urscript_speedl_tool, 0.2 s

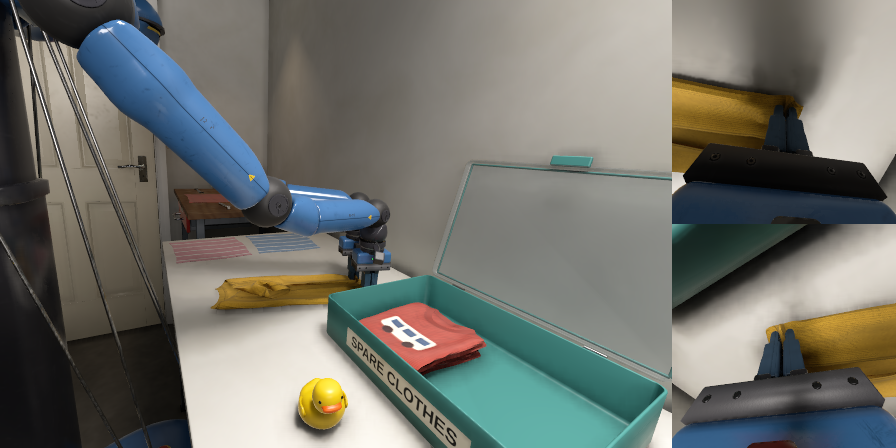R 111 372 803, 0 100 0, -97 0 -26, 7. L 78 372 925, 1 100 0, 97 -1 26, 5. Base. Camera 1169, 1 22 97, 100 -6 0

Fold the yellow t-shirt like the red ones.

speedl(in_tool([-0.001, 0.004, -0.020, 0.02, 0.00, 0.00]), a=5) # right
rq_move(239) # right
speedl(in_tool([-0.001, -0.003, -0.019, 0.03, -0.01, 0.00]), a=5) # left
rq_move(255) # left
set_base([0.000, 0.000, 0.00])
